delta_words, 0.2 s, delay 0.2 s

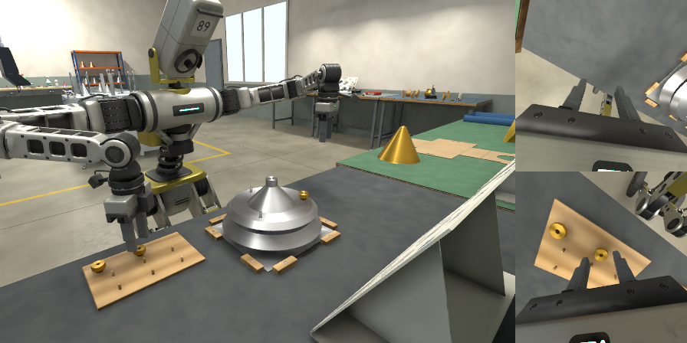R -276 354 549, 0 100 0, 9 0 100, 42. L 234 222 970, 0 100 0, -51 0 -86, 52. Base. Camera 1224, 0 34 94, 100 1 0

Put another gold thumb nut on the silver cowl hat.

R left 1 down 13 tipaway 0 L right 0 B500500500
